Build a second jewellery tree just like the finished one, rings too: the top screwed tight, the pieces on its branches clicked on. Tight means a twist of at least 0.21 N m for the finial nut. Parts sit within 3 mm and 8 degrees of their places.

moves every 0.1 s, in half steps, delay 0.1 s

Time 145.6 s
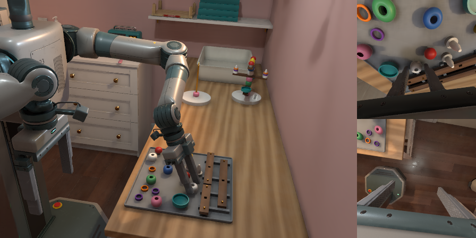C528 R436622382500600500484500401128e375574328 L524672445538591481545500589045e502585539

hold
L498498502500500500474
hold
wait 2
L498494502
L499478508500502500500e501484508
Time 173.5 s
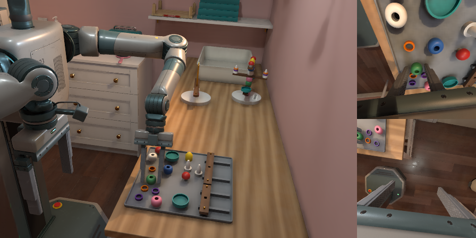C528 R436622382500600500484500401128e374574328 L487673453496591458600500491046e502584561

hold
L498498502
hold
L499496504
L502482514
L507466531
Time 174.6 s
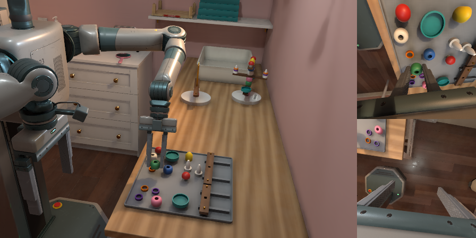C528 R436622382500600500484500401128e374574328 L491663466496590458600500491034e500576576

L532446629e453466630
L534448630e446470625
L534450630e439474622
L532452630e434478615
L532452630
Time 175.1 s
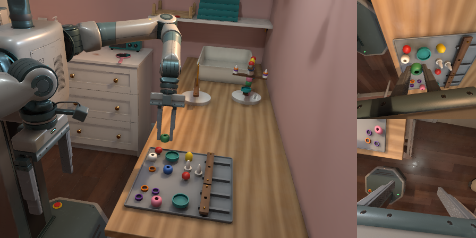C528 R436622382500600500484500401128e374574328 L499651496496590457600500491034e487568608

L534452630
L534454632
L534456632
L534458632e424496580
L534458632
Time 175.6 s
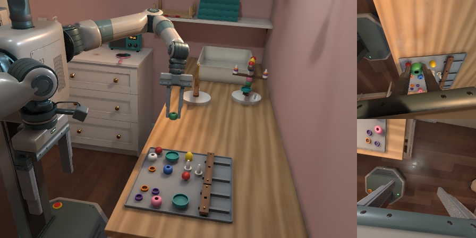C528 R436622382500600500484500401128e374574328 L506641523496590457600500491034e471567629

L534458632
L532458632
L534458632
L534460632e446500540
L534460632
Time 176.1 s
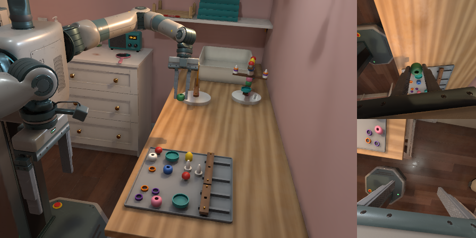C528 R436622383500600500484500401128e374574328 L514632551496590457600500491034e456568642

L534462632
L535464634
L535464634
L535464634
L534464632e487492506
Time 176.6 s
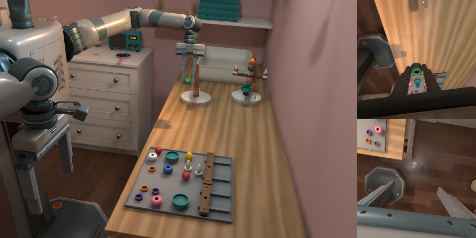C528 R436622383500600500484500401128e374574328 L521625579496590457600500491034e448569647

L534466632
L536468632
L537470634
L537472634
L537474634
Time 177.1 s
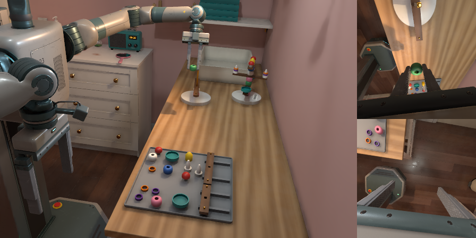C528 R436622383500600500484500401128e374574328 L529618607496590457600500491034e448568646

L536480632e543482468
L533486626e552480461
L527498601
L520506572
L511510539
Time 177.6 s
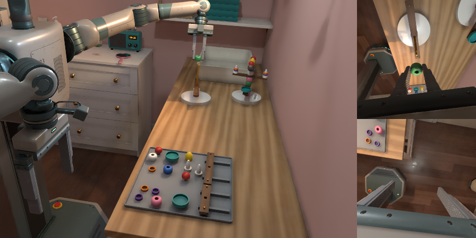C528 R436622383500600500484500401128e374574328 L535615631496590456600500491034e456565641

hold
hold
hold
hold
hold
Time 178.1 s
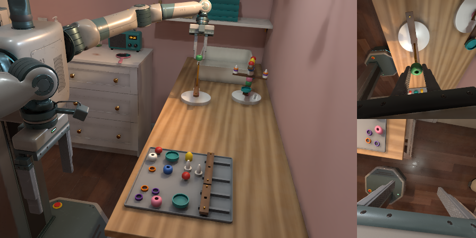C528 R436622383500600500484500401128e374574328 L537616636496591458600500491034e459565639

hold
hold
L497498496
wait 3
L498508500
L498520500
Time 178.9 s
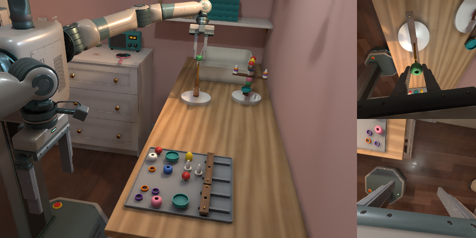C528 R436622383500600500484500401128e374574328 L537617636496591458600500491034e459565639

L496530501
L496536501500500498500
L496546499
L498558498
L498580498
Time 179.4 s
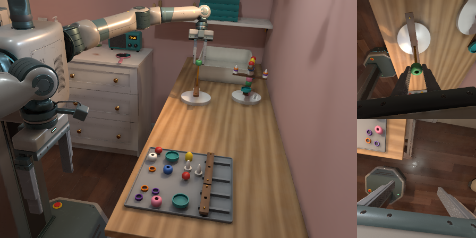C528 R436622383500600500484500401128e374574328 L537624636496591458600500491034e458568640

L500600498
L498612500
L498610500
L498590500
L498566500
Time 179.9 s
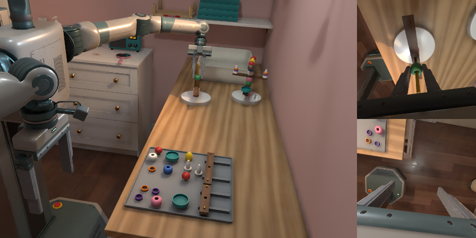C528 R436622383500600500484500401128e374574328 L537646636496590457600500491034e458576641

L498536500
hold
hold
hold
L498498498500500500515
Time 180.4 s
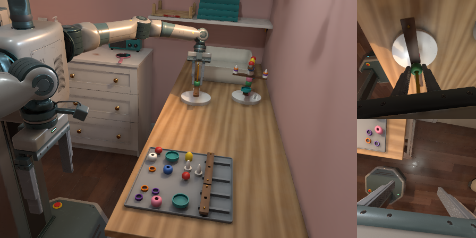C528 R436622383500600500484500401128e374574328 L537652636497591458600500491034e458580641

L498498498500500500510
hold
hold
L498494498
L496480488
L492464475e487478508
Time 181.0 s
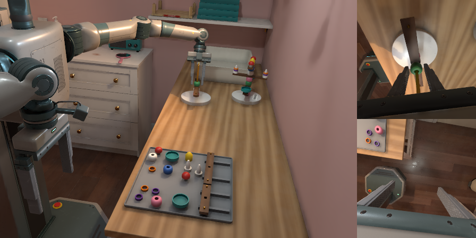C528 R436622383500600500484500401128e374574328 L537652636496591458600500491044e458579641

L486454441
L479452410
L472460383
L470468371
L469478365
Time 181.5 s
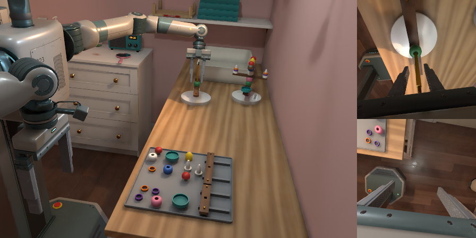C528 R436622383500600500484500401128e374573328 L534644621497591458600500491044e450575646

L471486363
Re502500502 L469490363e500490500
L469492363
L469494361
L469496361
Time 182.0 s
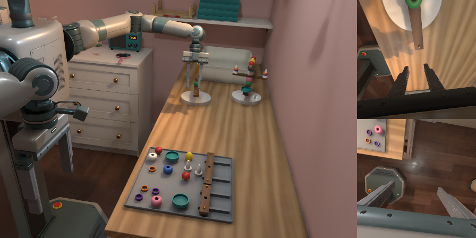C528 R436622383500600500484500401128e374573328 L528642592497591458600500491044e449574646

L469500363
L469502363e536490476
L469504363
L469504363
L469502365
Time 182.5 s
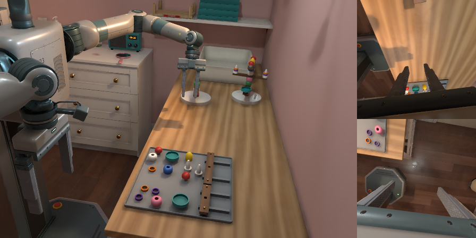C528 R436622383500600500484500401128e374574328 L522643564497591458600500491044e457572641

L469506365
L469506365e566488444
L471508365
L469506365
L469508365
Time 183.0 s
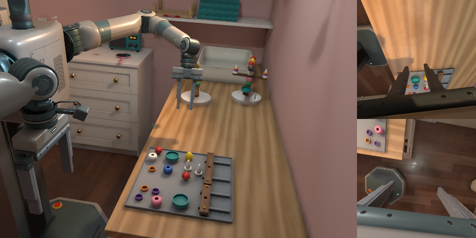C528 R436622383500600500484500401128e374574328 L516644535496591458600500491044e470570630

L469508365e573490417
L470510367e573488406
L470512367
L470512367
L470512367
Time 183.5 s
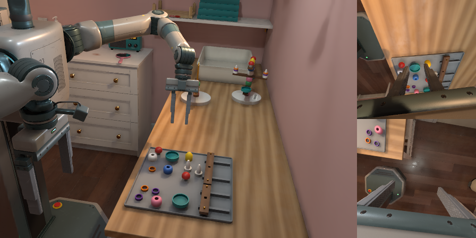C528 R436622382500600500484500401128e374574328 L510647506496591458600500491044e486568611

L469512365e562500384
L470512367e556498377
L471512367e550498376
L471514367e543502373
L470516367
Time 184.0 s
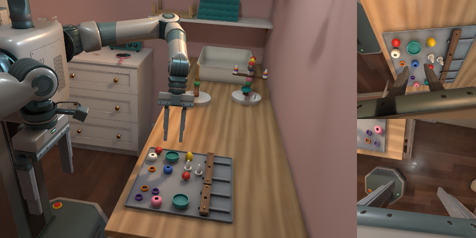C528 R436622382500600500484500401128e374574328 L504650478496591458600500491044e497567585

L470516367
L470516369
L470518369
L470518369e509518363
L471520373e502516366
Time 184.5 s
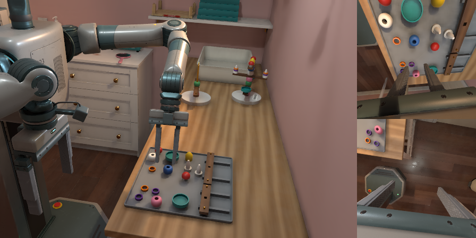C528 R436622382500600500484500401128e374574328 L498654449496591458600500491044e502570557

L472520379
L477522402
L484518430
L492510463
hold
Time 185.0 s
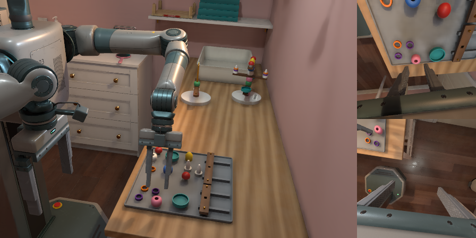C528 R436622382500600500484500401128e374574328 L494658428496591458600500491044e501573538

L498500498
hold
hold
L498498502
hold
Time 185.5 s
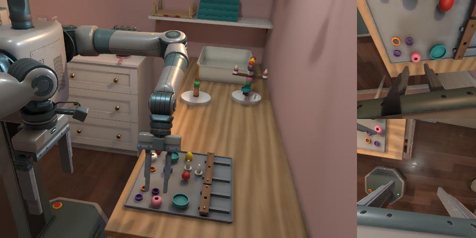C528 R436622382500600500484500401128e374574328 L493659426496591458600500491044e501574536

hold
L501496506
hold
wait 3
L498514502
L498530502
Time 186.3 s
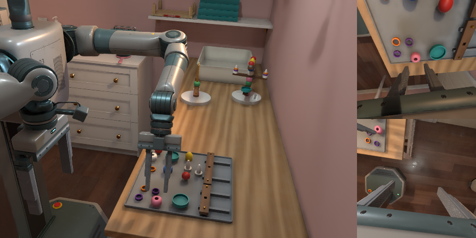C528 R436622382500600500484500401128e374574328 L493659427496591458600500491044e501574537

L498552502
L498562502
L498560502500500500500
L498546502
L498528502
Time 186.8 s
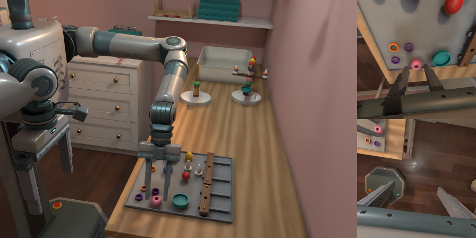C528 R436622382500600500484500401128e374574328 L493670427496591458600500491044e501582536

hold
hold
L498498502500500500475
hold
hold
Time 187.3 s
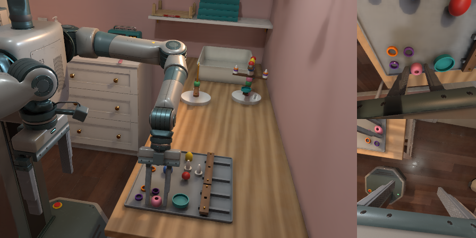C528 R436622382500600500484500401128e374574328 L493673427496591458600500491035e501583536

hold
L498494502
L500478510
L502458524e505466519
L509438553
L516428584
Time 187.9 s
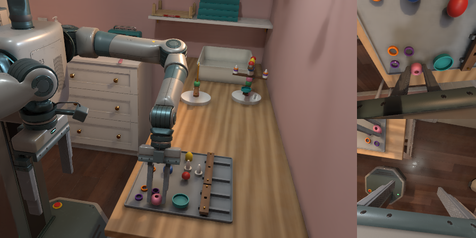C528 R436622382500600500484500401128e374574328 L494669429496591458600500491035e502579539

L522426608
L523432622
L524438628
L524442630e487460630
L526446631
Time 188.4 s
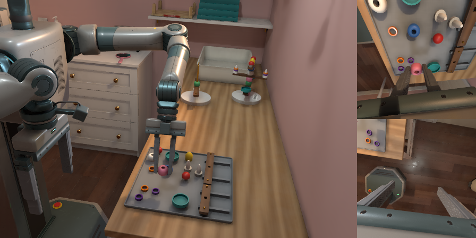C528 R436622382500600500484500401128e374574328 L499655452497590458600499491035e502569565

L527450633
L525454636
L525456636
L525456638e454486621
L527458635e447488620
